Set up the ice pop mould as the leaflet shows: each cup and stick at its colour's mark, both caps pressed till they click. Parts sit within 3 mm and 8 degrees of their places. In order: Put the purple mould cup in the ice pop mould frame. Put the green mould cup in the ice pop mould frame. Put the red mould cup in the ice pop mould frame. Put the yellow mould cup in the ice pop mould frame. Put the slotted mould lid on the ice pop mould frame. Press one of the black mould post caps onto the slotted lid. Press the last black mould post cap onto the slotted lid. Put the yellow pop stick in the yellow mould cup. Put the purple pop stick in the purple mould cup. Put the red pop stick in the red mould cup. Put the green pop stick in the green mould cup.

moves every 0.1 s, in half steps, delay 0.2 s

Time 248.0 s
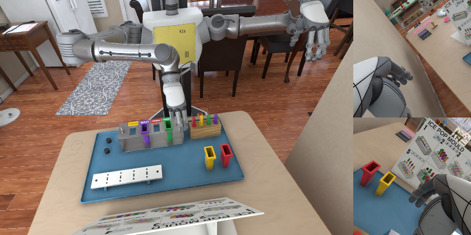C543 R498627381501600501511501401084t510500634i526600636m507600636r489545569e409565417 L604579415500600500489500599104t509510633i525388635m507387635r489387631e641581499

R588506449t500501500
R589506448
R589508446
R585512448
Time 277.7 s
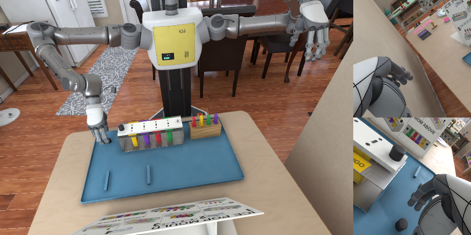C543 R410655395500600500512500401056t513515634i525587635m507587635r489544571e345571472 L603579415500600500489500599104t509510633i525388635m507387635r489387631e641581499

R500506500t501504500i500497500m500497500
R500514500t501507500i500493500m500494500
R498522501t502510500i500490500m500491500
R499526503t502511500i500489500m500489500
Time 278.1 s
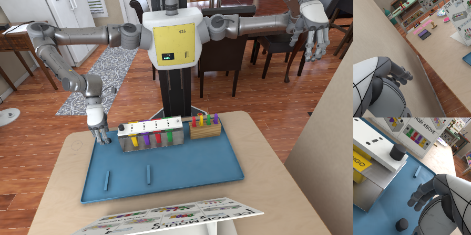C543 R410656394500600500512500401050t513518634i525584636m507584635r489544571e345571471 L603579415500600500489500599104t509510633i525388635m507387635r489387631e641581499

R499524503t502511500i500490500m500489500
R501518502t502510500i500490500m500489500
R501510502t502510500i500489500m500489500
Rt500501500i500498500m500499500
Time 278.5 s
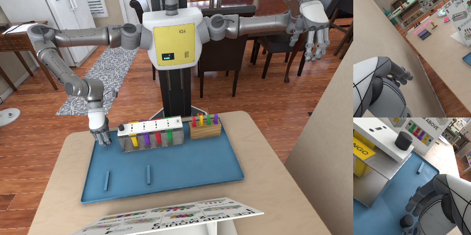C543 R409661394500600501512500401023t515531634i525571636m507570635r489544571e345573469 L603579415500600500489500599104t509510633i525388635m507387635r489387631e641581499

Rt501510497i499495498m500496498r500500498
Rt502521492i498491496m499492495r500500497
R500496500t503526489i498487495m499488494r500500497
R500478500t502524490m499489495r500500497
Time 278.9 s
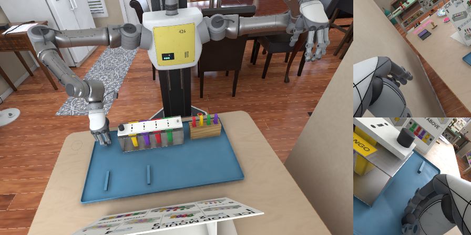C543 R410662395500600500512500401014t516536634i525567635m507566634r489544569e345574469 L603579415500600500489500599104t509510633i525388635m507387635r489387631e641581499

R499454503t502523491i498485495m500488496r500500497
R499426503t501522492r500500497
R501406502t501523491r500501497
R509394501t502523491m499489495r500501497
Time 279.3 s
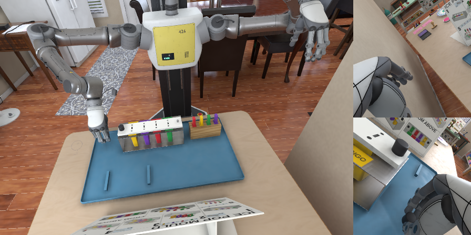C543 R409653394500600500512500401013t516537633i525566635m507565635r489544566e345570472 L603579415500600500489500599104t509510633i525388635m507387635r489387631e641581499

R520394501t502524491r500501497
R546408502t501524491r500501497
R569428501t501524491
R591454501t501524491r500501498e538496425
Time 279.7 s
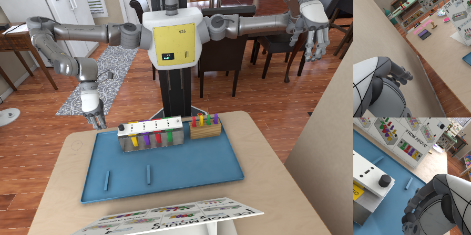C543 R414632394500600500512500401013t516537633i525566635m506565635r489545562e345565474 L603578415500600500489500599104t509510633i525388635m507387635r489387631e641581499

R603474501t501524491r500501499e547498411
R608488501t501524491
R608494503t501523491
R608498503t501523491
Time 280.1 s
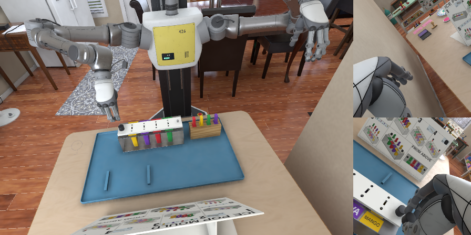C543 R435626394500600500512500401013t516537633i525566635m506565635r489546560e353565458 L603579415500600500489500599104t509510633i525388635m507387635r489387631e641581499

R608498503t501523491
R608498503t501524491
R608498503t501523491e595500418
R606498502t500523491e600496427
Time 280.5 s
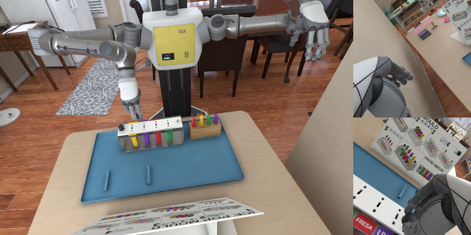C543 R457626394500600501512501401013t516537633i525566635m506565634r489546560e369566438 L603579415500600500489500599104t509510633i525388635m507387635r489387631e641581499

R607498504t500523491
R604502503t500523491
R598508503t500523491
R570520503t500523491
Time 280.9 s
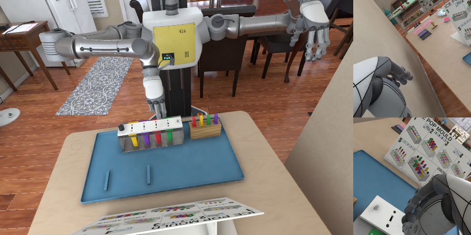C543 R480626394500600501512501401013t516537633i525566635m506565634r489546560e390566424 L603579415500600500489500599104t509510633i525388635m507387635r489387631e641581499

R537526503t500523491
R511518502t500523491
R501506502t500523491
Rt500523491
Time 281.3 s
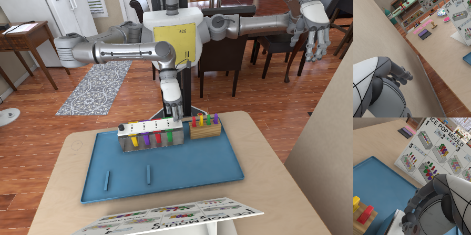C543 R491630394500600501512501401013t516537633i525566635m506565634r489546560e401568419 L603579415500600500489500599104t509510633i525388635m507387635r489387631e641581499

Rt500523491
Rt500523491
Rt499523491
R496498501500502500500t499523491
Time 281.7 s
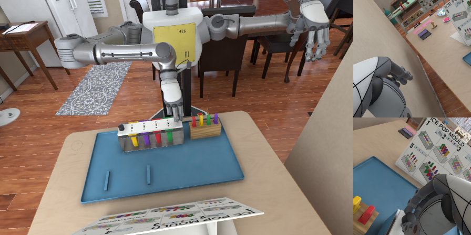C543 R491630394500600500512500401013t516537633i525566635m506565634r489546560e401568419 L604579415500600500489500599104t509510633i525388635m507387635r489387631e641581499

R494498502t499523491
Rt499523491
Rt499523491
Rt499523491
Rt499523491
